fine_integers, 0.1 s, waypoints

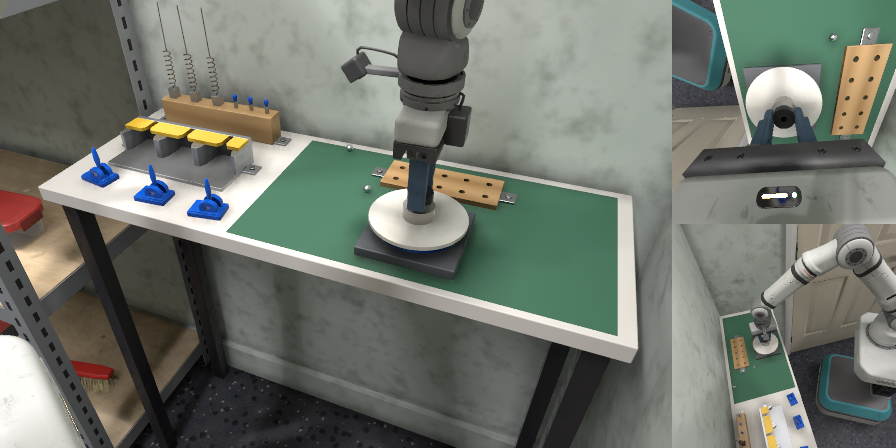R 601 131 832, 0 0 -100, 86 50 0, 29. Camera 189 -224 1192, 49 63 -60, 78 -63 -2
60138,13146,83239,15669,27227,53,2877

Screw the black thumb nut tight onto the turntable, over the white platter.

60281,13008,83248,22079,22335,48,1790
